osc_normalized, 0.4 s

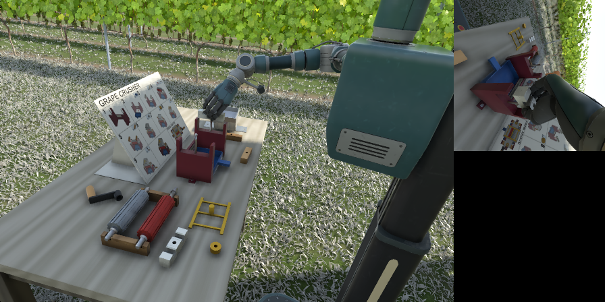R 540 -228 947, 51 16 -84, -32 95 -1, 21, tips 14 29 124, 21 65 125, 4 64 125, -12 63 122, -28 62 109. Base. Camera 70 609 1325, 38 -79 -48, -88 -47 8

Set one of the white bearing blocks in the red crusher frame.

[-0.007, -0.013, -0.027, 0.000, 0.000, 0.000, 0.88, 0.000, 0.000, 0.000, 0.000, 0.000, 0.000, 0.000, 0.000, 0.000, 0.000, 0.000, 0.000, 0.000, 0.000, 0.000, -0.001, 0.001, -0.001]
